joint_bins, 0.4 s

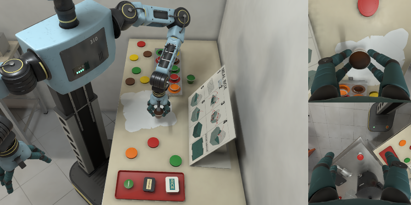R joints 85 114 -72 139 101 -97 -64, 269 -393 373, 0 0 -100, 0 100 0, 112, tips 19 -66 131, 19 66 131, -19 66 131, -19 -66 131. L joints 48 67 -96 128 46 -67 111, 278 225 88, 1 0 -100, -77 -64 -1, 34, tips 19 25 131, 19 -26 131, -19 -26 131, -19 26 131. Torso joints 896. Base. Camera 805 -406 1134, -43 48 -76, 75 66 0

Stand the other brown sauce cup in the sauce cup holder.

128 127 128 128 128 128 128 255 128 128 128 128 128 128 128 128 128 128 128 128 108 195 116 146 109 173 103 45 128 128 128 128 128 128 128 128 128 128 128 128 128 128 128 128
